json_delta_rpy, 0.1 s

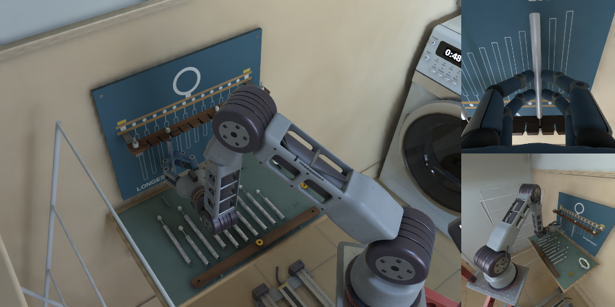R 857 -286 202, 71 -70 1, 70 71 1, 9, tips 19 -13 145, 18 12 145, -18 13 145, -18 -12 145. Base. Camera 505 582 1165, 14 -69 -71, -98 -19 -1

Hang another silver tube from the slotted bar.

{"arm": {"position": {"x": -0.1, "y": 0.4, "z": -0.6}, "grip": 0.05, "thumb": {"thumb_x": 0.0, "thumb_y": -2.6, "thumb_z": 0.4}, "index": {"index_x": 0.0, "index_y": 1.6, "index_z": 0.3}, "middle": {"middle_x": 0.0, "middle_y": 1.6, "middle_z": 0.7}, "ring": {"ring_x": 0.0, "ring_y": -2.8, "ring_z": 1.4}}}
